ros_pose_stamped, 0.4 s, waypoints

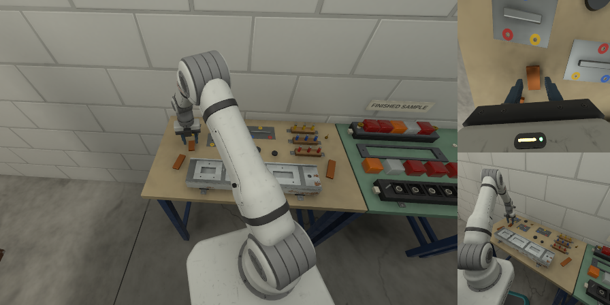R 654 140 38, 0 0 -100, -12 -99 0, 46. Base. Head -15 52. Camera -3 130 747, 60 -17 -78, -27 -96 0
pose: {position: {x: 0.6537, y: 0.1395, z: 0.0382}, orientation: {x: -0.998, y: 0.061, z: 0.002, w: 0.002}}
gripper: {position: 0.0456}
base: {forward: 0.0000, left: 0.0000, turn_left: 0.000}
head: {pan: -0.269, tilt: 0.901}

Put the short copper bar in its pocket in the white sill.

pose: {position: {x: 0.6521, y: 0.1394, z: 0.0210}, orientation: {x: -0.997, y: 0.076, z: 0.003, w: -0.001}}
base: {forward: 0.0001, left: 0.0000, turn_left: 0.000}
head: {pan: -0.268, tilt: 0.901}
